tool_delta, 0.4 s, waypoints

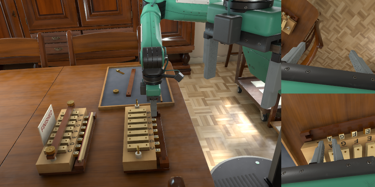R 20 500 778, -1 100 0, -1 0 -100, 20. L 144 188 362, 0 100 1, 48 0 -87, 110. Base. Camera 576, -3 48 88, 100 6 0

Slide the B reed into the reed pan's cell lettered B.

R486461485500500532504 L500500500 B500500500
